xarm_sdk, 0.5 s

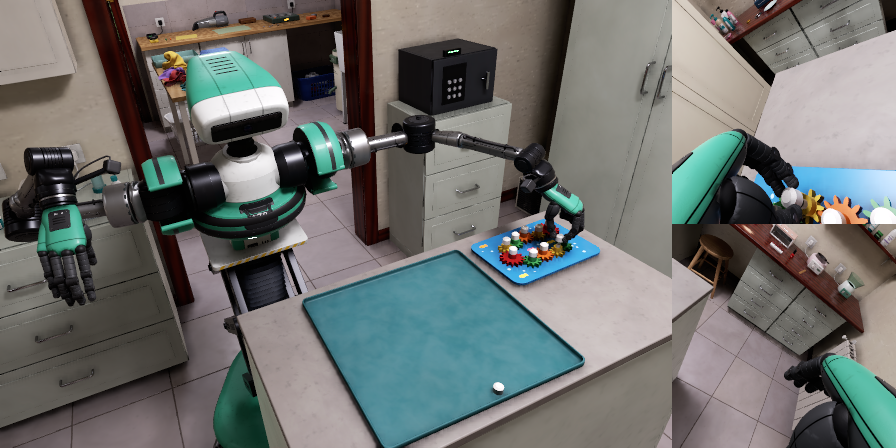R 359 -381 1148, 0 -1 -100, 100 -8 0, 96, tips 15 -12 123, 21 106 124, 4 106 125, -13 107 122, -28 104 102. L 477 691 945, 0 1 -100, -81 -59 0, 13, tips 15 -31 124, 24 -59 125, 6 -59 125, -10 -41 58, -22 -41 52. Base. Camera 1208 -226 1665, -79 32 -52, 41 91 -7
right.set_servo_cartesian([359.2, -380.8, 1148.1, -179.8, 0.3, 85.2])
right.set_gripper_position(850)
right.move_thumb(14.9, -12.0, 123.1)
right.move_index(21.1, 105.7, 124.2)
right.move_middle(4.0, 106.3, 125.3)
right.move_ring(-12.5, 106.7, 121.6)
right.move_little(-28.1, 104.4, 102.2)
left.set_servo_cartesian([476.9, 691.2, 944.6, -179.8, 0.2, -54.0])
left.set_gripper_position(115)
left.move_thumb(15.0, -30.8, 124.1)
left.move_index(23.9, -58.6, 125.4)
left.move_middle(6.3, -59.0, 125.5)
left.move_ring(-10.0, -41.2, 57.6)
left.move_little(-21.6, -40.8, 52.5)
base.move(0.0, 0.0, 0.0)

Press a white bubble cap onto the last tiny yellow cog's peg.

left.set_servo_cartesian([476.4, 690.7, 928.4, -179.8, 0.2, -54.0])
left.set_gripper_position(0)
left.move_thumb(16.0, -38.2, 122.1)
left.move_index(23.4, -54.4, 124.5)
left.move_middle(6.0, -55.8, 123.5)
left.move_ring(-10.1, -41.3, 57.4)
left.move_little(-21.2, -40.8, 52.3)
base.move(0.2, -0.2, 0.0)
